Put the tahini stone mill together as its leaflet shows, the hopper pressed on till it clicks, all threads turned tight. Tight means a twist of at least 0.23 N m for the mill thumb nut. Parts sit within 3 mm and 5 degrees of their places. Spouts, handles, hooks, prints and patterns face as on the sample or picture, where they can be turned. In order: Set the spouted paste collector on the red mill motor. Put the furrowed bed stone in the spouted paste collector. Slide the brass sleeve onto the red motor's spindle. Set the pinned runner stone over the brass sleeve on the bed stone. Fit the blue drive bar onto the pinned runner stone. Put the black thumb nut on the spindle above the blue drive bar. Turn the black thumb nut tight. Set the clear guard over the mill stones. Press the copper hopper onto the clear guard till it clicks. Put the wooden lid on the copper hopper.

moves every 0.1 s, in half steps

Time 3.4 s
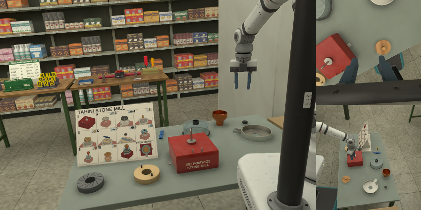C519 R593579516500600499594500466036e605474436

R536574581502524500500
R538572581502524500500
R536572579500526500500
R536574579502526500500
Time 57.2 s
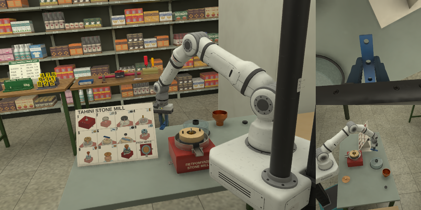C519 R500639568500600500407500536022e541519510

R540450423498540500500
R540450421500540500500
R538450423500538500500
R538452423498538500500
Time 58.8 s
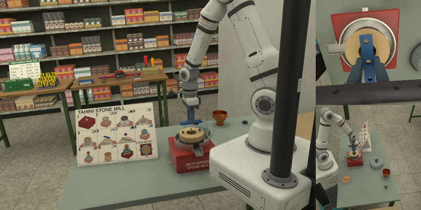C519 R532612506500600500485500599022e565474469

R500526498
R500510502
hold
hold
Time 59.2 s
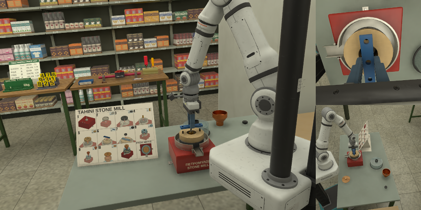C519 R532616506500600500485500599022e563476471

hold
R498504500
R500508500
R500510500
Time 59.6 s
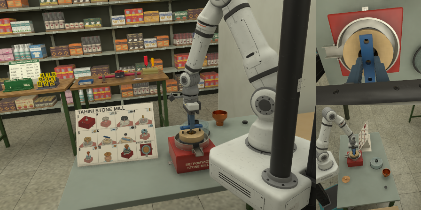C519 R532617506500600500485500599022e562476472

R500512500
R500512500
R500512500
R500510500
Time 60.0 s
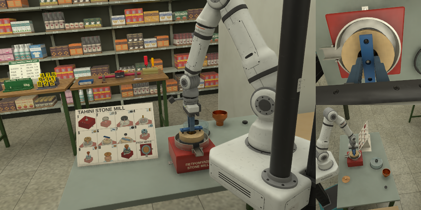C519 R532620506500600500485500599022e560477474

R500510498
R500510500
R500512500
R500512500
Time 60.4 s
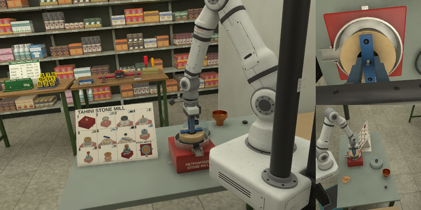C519 R532622506500600500485500599022e559479476

R500510500
hold
hold
R500502500500500500515
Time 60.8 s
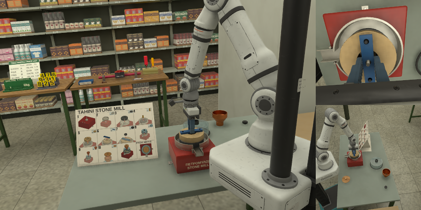C519 R532622506500600500485500599022e558479476

R500496500
R500478500
R502456500500500500518
R506436504
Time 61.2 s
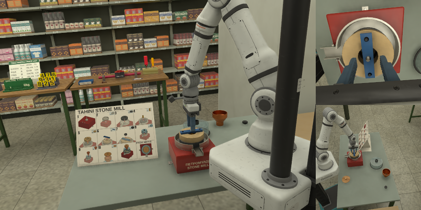C519 R532617506500600500485500599050e561477473

R514430512
R537454537
R565486561
R579510578
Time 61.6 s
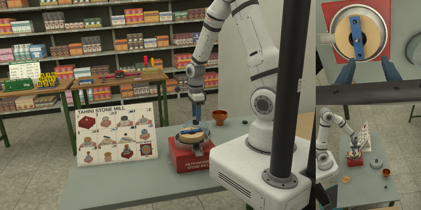C519 R541609515499600499485501599051e570473470

R579520578
R579526576
R579530574
R579532576
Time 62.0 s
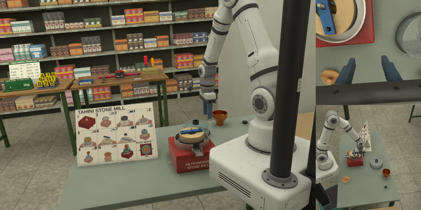C519 R557615531499600499485501599051e575477482

R579532576
R579532576
R577532574
R577532574
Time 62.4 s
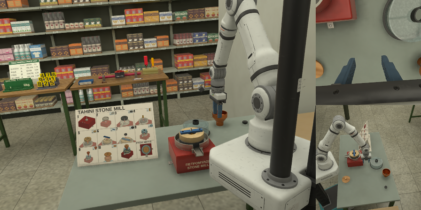C519 R573621547499600499485501599051e582484495

R577534574502502498500
R577534574
R577534574
R577532574
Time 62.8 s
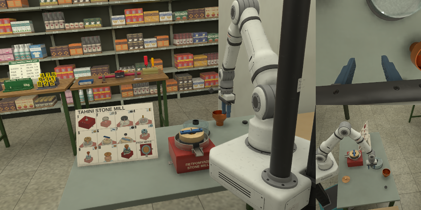C519 R589628562499600499486500599051e590493506

R577534574
R577534574
R577534574
R577534574
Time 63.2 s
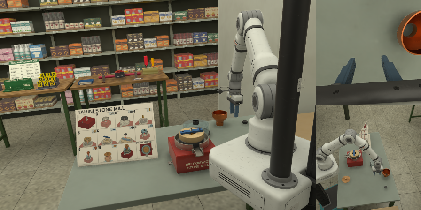C519 R605635578499600499486500599051e599504516

R577534574
R575534571
R575536571500502500500
R571536567
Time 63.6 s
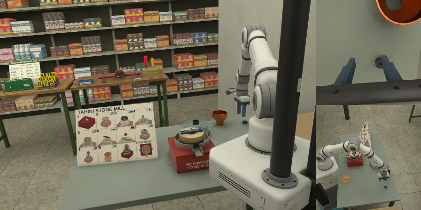C519 R619642592499600499487501599051e608519525

R561536559
R541536541
R524532522
R510520508
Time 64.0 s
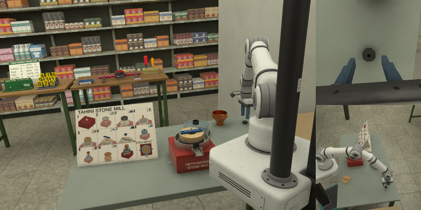C519 R628650601499600499487501599051e613533530

hold
hold
hold
R500512502
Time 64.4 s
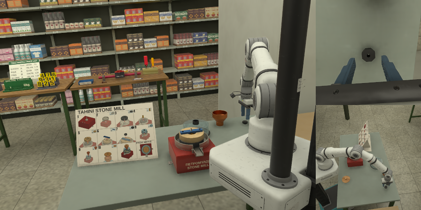C519 R628651601499600500487500599051e613533530

R500526502
R500534500
R500534500
R500530500
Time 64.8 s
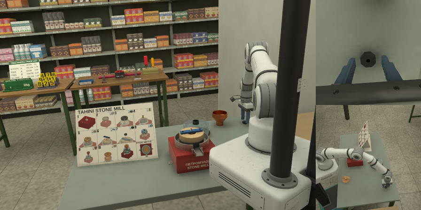C519 R628658601499600499487501599051e613538531

R500524500
hold
hold
R500498500
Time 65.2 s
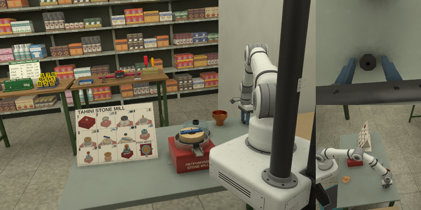C519 R628660601499600499487500599051e614540532

R500500500500502500460
R500500500500502500460
R500500500500500500460
R500500500500500500460
